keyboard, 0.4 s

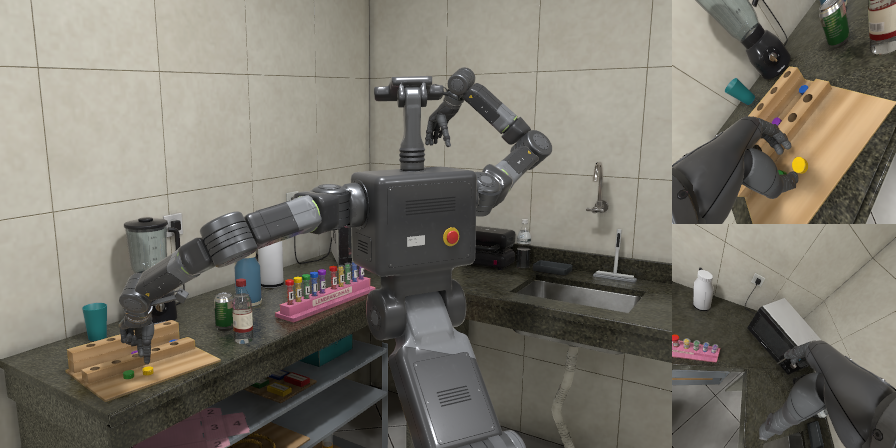R 337 141 2076, 0 100 0, -40 0 92, 96, tips 15 -12 123, 21 106 124, 4 106 125, -13 107 122, -28 104 102. L -491 623 1478, 0 100 0, 41 0 -91, 34, tips 15 -22 124, 24 -71 126, 6 -71 125, -10 -40 66, -21 -40 59. Base. Camera 681, 0 19 98, 100 1 0

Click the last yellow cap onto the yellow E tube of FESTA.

L> d1 w3
